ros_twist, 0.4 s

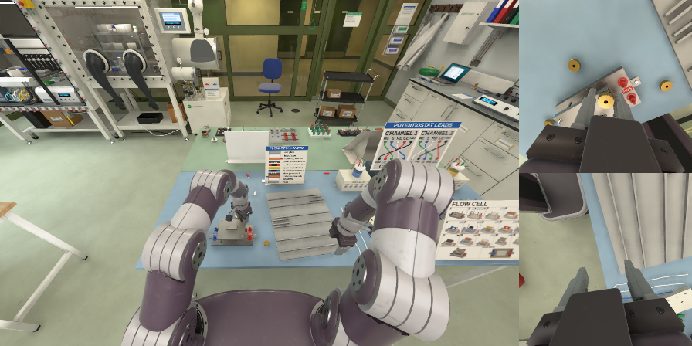R 335 -316 174, 1 0 -100, 100 0 1, 64. L 499 78 93, 0 0 -100, -68 -74 0, 33. Base. Camera 25 -2 868, 72 -1 -69, -1 -100 0

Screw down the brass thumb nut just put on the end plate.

right_twist: {linear: {x: 0.000, y: 0.000, z: 0.000}, angular: {x: 0.00, y: 0.00, z: 0.00}}
right_gripper: {position: 0.064}
left_twist: {linear: {x: 0.000, y: 0.000, z: 0.001}, angular: {x: -0.01, y: 0.00, z: 2.22}}
left_gripper: {position: 0.033}
cmd_vel: {linear: {x: 0.000, y: 0.000}, angular: {z: 0.000}}
